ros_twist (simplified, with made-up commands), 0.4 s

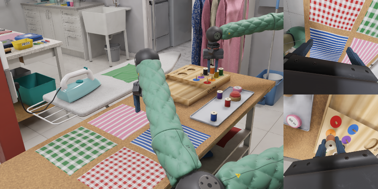R 731 -279 105, 0 -1 -100, 87 50 0, 29. L 639 451 182, 0 -1 -100, 100 -5 0, 110. Base. Camera 52 1203 706, 58 -70 -42, -79 -62 -5

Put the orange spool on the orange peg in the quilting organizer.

right_twist: {linear: {x: 0.002, y: 0.000, z: -0.019}, angular: {x: 0.00, y: 0.00, z: 0.00}}
right_gripper: {position: 0.023}
left_twist: {linear: {x: 0.000, y: 0.000, z: 0.000}, angular: {x: 0.00, y: 0.00, z: 0.00}}
left_gripper: {position: 0.110}
cmd_vel: {linear: {x: 0.000, y: 0.000}, angular: {z: 0.000}}
